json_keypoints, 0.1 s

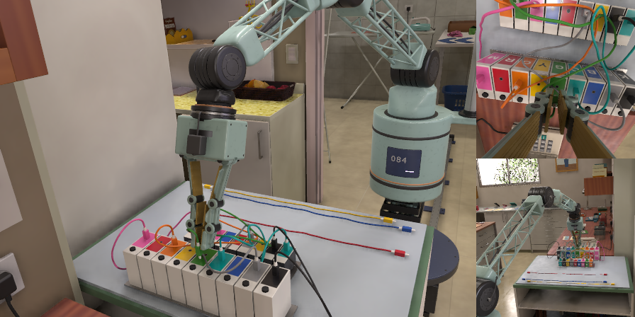R 1133 -254 151, 33 0 -94, -1 100 0, 10. Base. Camera 1692 170 597, -80 -47 -38, -48 87 -7
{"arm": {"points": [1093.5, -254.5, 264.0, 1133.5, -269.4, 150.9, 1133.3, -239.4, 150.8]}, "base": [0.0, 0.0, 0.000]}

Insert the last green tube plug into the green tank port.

{"arm": {"points": [1083.6, -253.5, 261.9, 1125.0, -263.4, 149.2, 1124.9, -243.4, 149.2]}, "base": [0.1, 0.0, 0.000]}
